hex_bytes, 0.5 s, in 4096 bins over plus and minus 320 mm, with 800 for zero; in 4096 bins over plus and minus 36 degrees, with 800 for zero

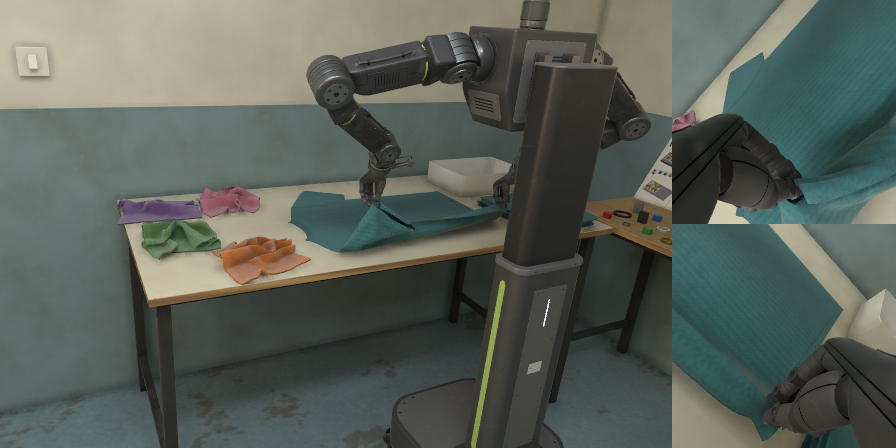R 590 575 1778, 6 99 -12, -55 13 83, 1, tips 13 32 106, 19 44 106, 5 47 106, -11 38 102, -23 40 92. L 148 516 1543, 6 99 -12, 27 -13 -95, 0, tips 11 -36 104, 18 -43 106, 5 -45 106, -10 -38 103, -23 -40 92. Base. Camera 658, 2 36 93, 100 -6 0

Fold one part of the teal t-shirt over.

7F18717FD931828862FFF8008008008008008008008008008008008008008008007D56657C06DB82F760FE2800800800800800800800800800800800800800800800800800800
